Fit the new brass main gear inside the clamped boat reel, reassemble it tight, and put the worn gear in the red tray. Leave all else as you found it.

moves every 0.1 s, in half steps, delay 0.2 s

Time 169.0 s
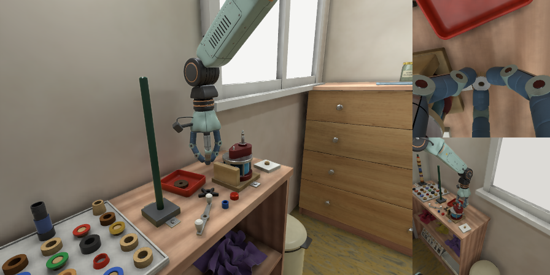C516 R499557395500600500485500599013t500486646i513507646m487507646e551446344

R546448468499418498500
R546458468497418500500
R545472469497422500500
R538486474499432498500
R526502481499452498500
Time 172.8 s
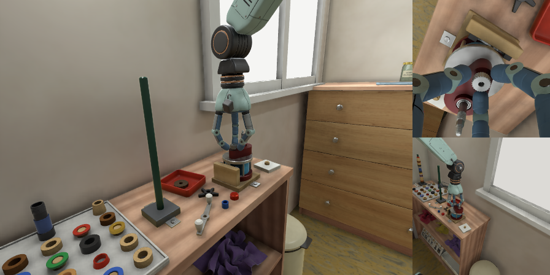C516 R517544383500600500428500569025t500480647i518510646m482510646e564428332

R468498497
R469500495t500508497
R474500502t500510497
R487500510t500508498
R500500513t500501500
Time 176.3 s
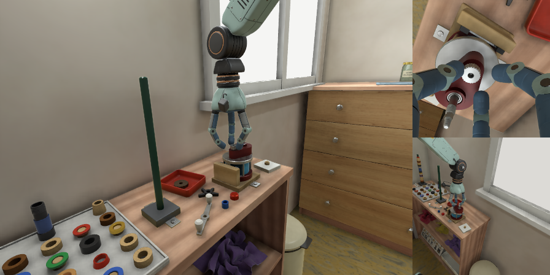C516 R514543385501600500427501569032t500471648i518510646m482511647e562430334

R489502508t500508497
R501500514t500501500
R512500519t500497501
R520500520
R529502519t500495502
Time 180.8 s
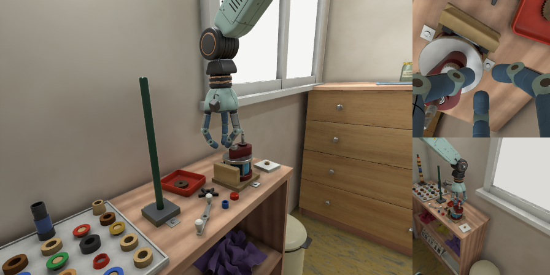C516 R511543388500600500428500569022t500485644i518510646m482511647e561432336

R518498487
R513500478t500501500
R501502472
R490502470500496500500
R492500479500476500500
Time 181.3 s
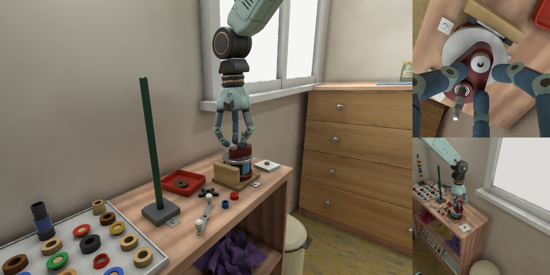C516 R518544387501600500428500569029t500476647i518510646m482511647e564429334

R497498492500452500500
R500498500500430500500
R500500500500416500500
R500500500500412500500
R500500500500410500500
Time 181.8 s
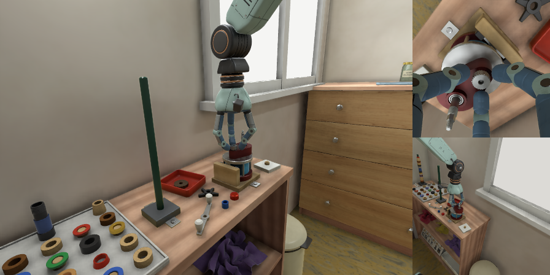C516 R517543383500600501409500542027t500478647i518511646m482511647e564428332

R500502500500424500500
R500504500500442500500
R500502500499468498500
hold
hold
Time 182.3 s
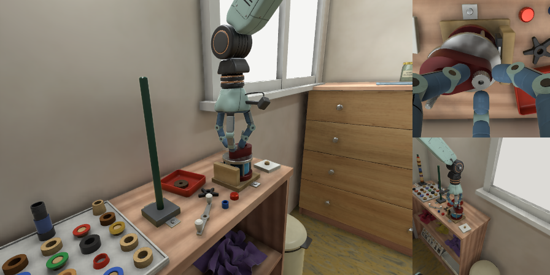C516 R517544383500600501404500471027t500478647i518511646m482511647e564428332

Rt500506500i496498500m504498500
hold
Rt500506500i496498500m504497500
Rt500505500i496498500m504497500
Rt500502500i499500500m501499500
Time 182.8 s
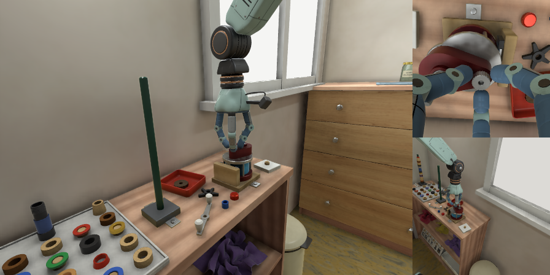C516 R517544383501600501406501467021t500482647i516509647m484509647e563428332

Rt500511494i488493493m513493493
Rt500520488i476486483m524486483
Rt500527482i469482475m531482474
R500500500501502502500i471482476
R500500500501514502500t500525484m529483476
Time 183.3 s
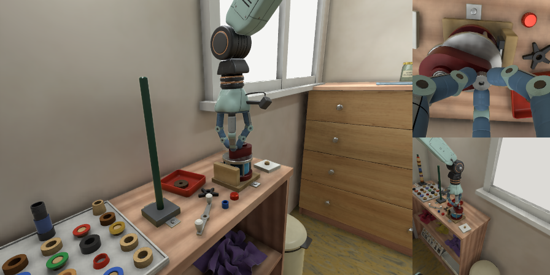C516 R517544383501600501406501467013t500486646i512508645m488507646e563428332

R499498498500528500500m529482476
R499498498500534500500
R499498498500534500500
R499498498500534500500
R499498498500536500500
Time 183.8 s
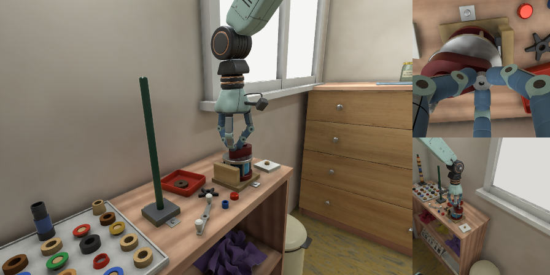C516 R517544383500600501401501486012t500486646i513506645m489508645e563428332

R499498498500536500500i469485477m527481477
R499498498500536500500
R499498498500536500500
R499498498500534500500i468488477m526478477
R497498500500534500500
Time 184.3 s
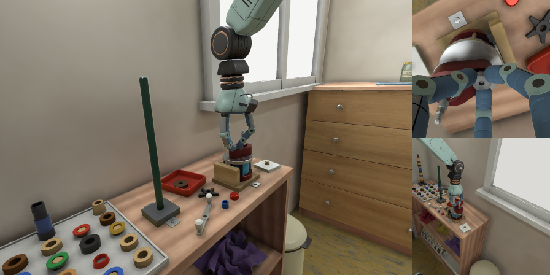C516 R517544383501600501402501519012t500487646i514504645m490510645e563428332

R497498500500536500500i468489477m525477477
R497498500500536500500
R497498500501532502500i467490477m524476477
R497498500501520502500
hold
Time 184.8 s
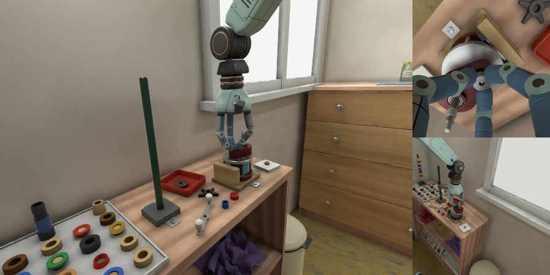C516 R517544383501600500413501549012t500486646i514504645m490510645e563428333

Ri467491476m524475476
hold
Rt501519489i475490484m521482483
Rt500507497i490498496m507492496
Rt500499500i501501500m499501500
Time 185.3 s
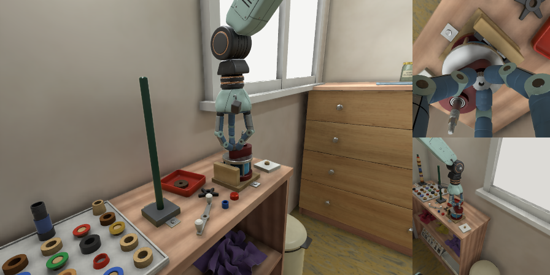C516 R517544383501600500415500553013t500486646i514504645m490510645e563428332

Rt500497500i502502500m497502500
Rt500496500i504503500m496502500
R500500500t500493499i506506500m493502500
Rt500493500i504506501m493501501
Rt500496500m495500501
R500500500500498500500
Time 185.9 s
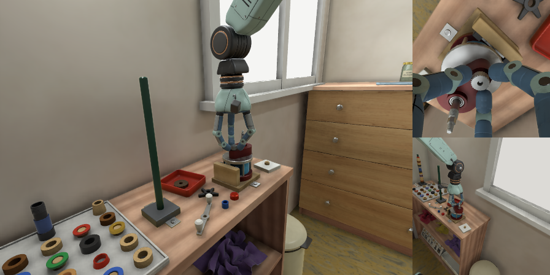C516 R517544383501600501416500554026t500479646i519508645m484512646e563428332

R500498500500482500500
R500496500500460500500m499500500
R500498500500442500500
R500500500500430500500
R500500500500426500500
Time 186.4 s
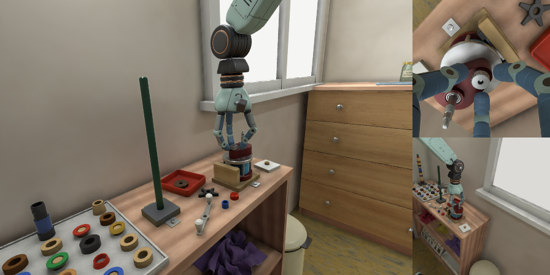C516 R517543383500600501407500535031t500476646i520511646m480512647e564428332

R500500500500424500500
R500502500499438498500
R500504500499454498500
R500502500500476500500
R500500500500492500500
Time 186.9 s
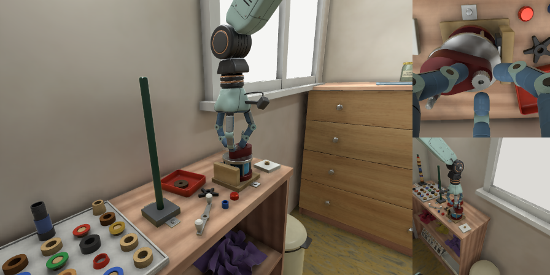C516 R517544383501600501404501474031t500476646i520511646m480512647e563428332

hold
hold
Rt500511500i491495500m509494500
Rt500506498i492496497m508495497
Rt500503500i497499500m503498500
Rt500499500i497498500m504498500
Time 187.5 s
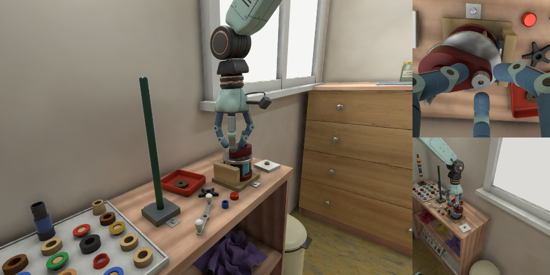C516 R517544383501600501406501467028t500478647i519510646m481511647e563428332

Rt500507498i492496497m508495497
Rt500513494i484491491m516491491
Rt500517491i479488486m521488485
Rt500517491i478488485m522487484
R502498499500508500500t500517491i478488485
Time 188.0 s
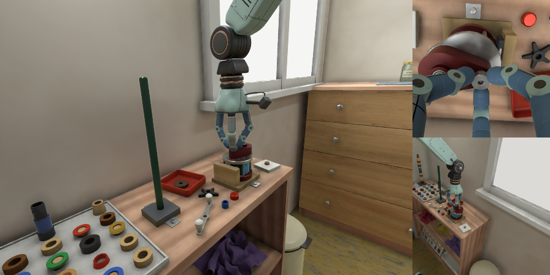C516 R517544383501600501406501467014t500484645i513507645m488507646e563428332

R502498499500522500500i477487484
R500498500500530500500t500518491m523487484
R500498500500534500500t500519489i475487482m524485482
R500498500500536500500i474488481m524484481
R500498497500534500500t500520488i473488481
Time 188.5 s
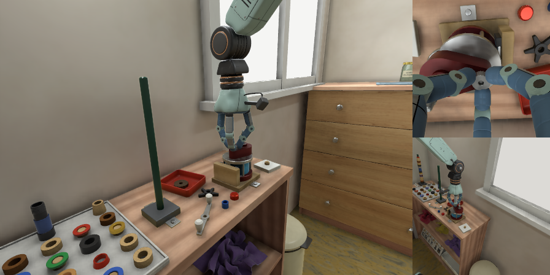C516 R517544383501600500401501483013t500485645i514506645m489508645e563428332

R500498497500534500500t500522487i470487478m524481479
R500498497500534500500t500523485i469487476m525479477
R500498500501536502500t500523486
R500498500501536502500i469489478m524477477
R500498500500534500500
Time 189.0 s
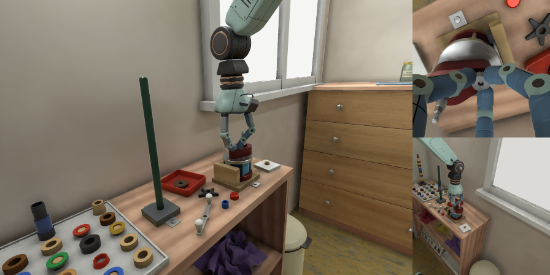C516 R517544383501600500401501515012t500486645i513504644m491511645e563428332

R500498500500536500500i468492478m522475478
R500498500500534500500i468493478m521473477
R501498502500534500500i468495479m521472477
R500498503500528500500
Ri468498480m520470477
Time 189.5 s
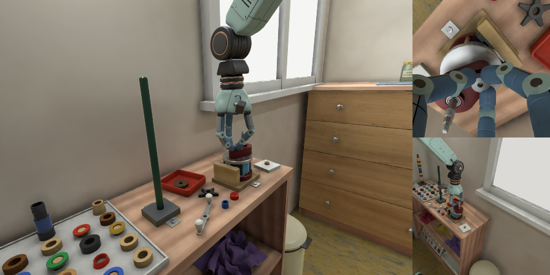C516 R517544382501600500411501546012t500486645i513501644m493513645e563428332

Rt501523486m519469477
Ri470501481m518468477
hold
Rt500512494i483500492m514484489
Rt500501500i500499500m501500500
Rt500498500i502501500m498501500
R502498503t500496500i502502500m496501500
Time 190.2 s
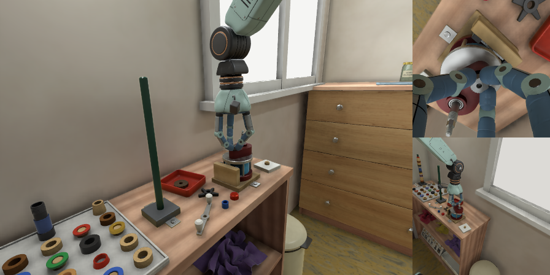C516 R517544382501600500416501554012t500485645i512501644m493513645e563428332

Rt500493500i506507500m491501500
Rt500491500i507509501m489500501
Rt500495501i507511502m491499502
Ri503507502
R499490498i501503501m497498501
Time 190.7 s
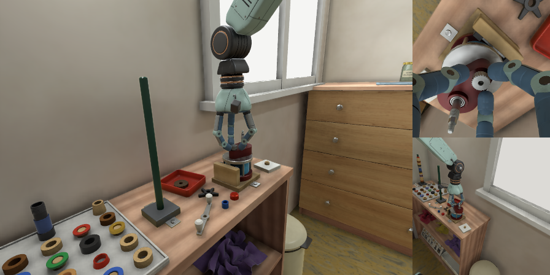C516 R517544383501600500416500554029t500476646i520507645m483514645e563428332

R499472496500498500500
R496468485500494500500i499500500
R491478472500486500500
R487500455500478500500t500501499i498499499m502498499
R481524437500470500500t500505499i494497498m507496498
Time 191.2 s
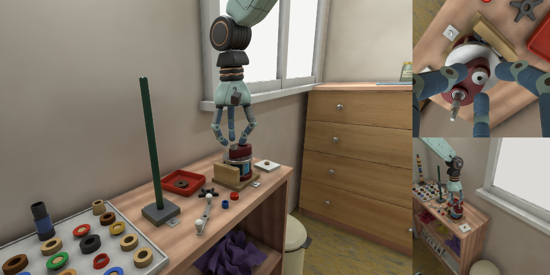C516 R516539380500600500414500551033t500476646i522512646m479512647e565426330

R478546427500464500500t500501500i499499500m502499500
R478560424500464500500t500503499i495497498m505497498
R479568428500466500500t500499500i500500501m501500500
R480572433498468501500t500504499i495497498m505497498
R485566446498474501500t500499501i501501501m499500501
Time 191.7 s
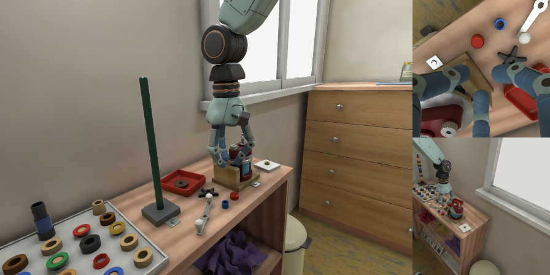C516 R511549363501600501403500524024t500479645i517510645m484509645e562426325

R489550466500484500500t500503499i496498498m504498498
R496532481500492500500t500499501i503502502m496502502
R498514491498496501500t500499501
hold
hold
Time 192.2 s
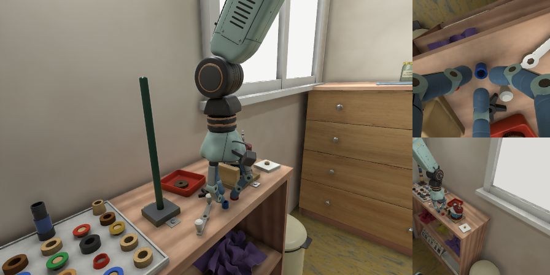C516 R508563352501600501400501507021t500480646i516509645m485509645e553431324

Rm499501500
hold
R500506503
R500516503
R500522503
R498522501
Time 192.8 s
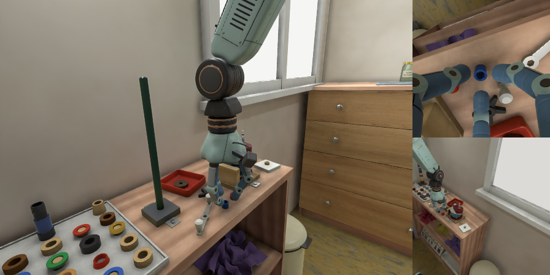C516 R508564352500600500400500506026t500479647i518511647m482511646e553432325

R500516500
hold
hold
Rt500505500i496497500m504498500
hold
Rt500505500i495497500m504498500
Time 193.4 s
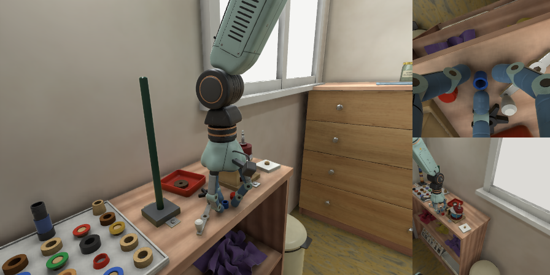C516 R508568352500600500400500506026t500479647i518511647m482511646e551434326

Rt500505500i495497500m504497500
Rt500505500i495498500m504497500
Rt500505500i495497500m504497500
Rt500502499i497498498m503498498
Rt500505497i493496495m507496496
